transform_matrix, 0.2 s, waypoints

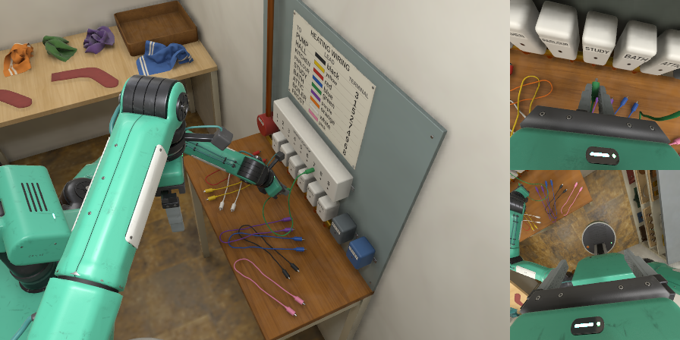R 349 5 1533, 0 0 -100, 0 -100 0, 110. L 662 450 953, 59 17 -79, 27 -96 -1, 13. Base. Camera 417 -467 2110, 10 66 -74, 99 -16 -1
right matrix: 1.000 0.000 -0.003 0.349 0.000 -1.000 -0.001 0.005 -0.003 0.001 -1.000 1.533; gripper: 0.110
left matrix: 0.762 0.267 0.590 0.662 0.207 -0.964 0.168 0.450 0.613 -0.006 -0.790 0.953; gripper: 0.013
base: 0.000 0.000 0.000

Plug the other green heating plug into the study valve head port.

right matrix: 1.000 0.000 -0.002 0.348 0.000 -1.000 -0.001 0.005 -0.002 0.001 -1.000 1.533
left matrix: 0.761 0.265 0.592 0.669 0.206 -0.964 0.167 0.452 0.615 -0.005 -0.789 0.954; gripper: 0.000
